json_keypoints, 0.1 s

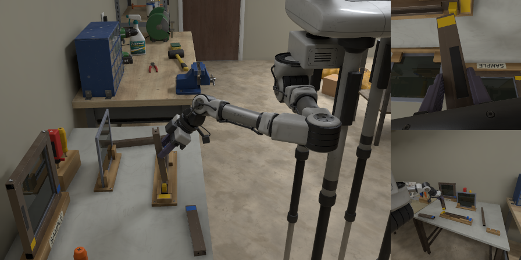R 699 131 209, 65 -10 -75, -8 98 -20, 35. Base. Camera 630 1258 852, -4 -89 -45, -100 5 -1
{"arm": {"points": [621.0, 142.6, 299.6, 701.1, 103.9, 214.5, 696.6, 158.1, 203.7]}, "base": [0.0, 0.0, 0.000]}

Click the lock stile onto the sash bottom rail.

{"arm": {"points": [616.0, 133.5, 301.7, 695.8, 113.9, 213.6, 694.5, 134.5, 210.3]}, "base": [-0.1, 0.0, 0.000]}
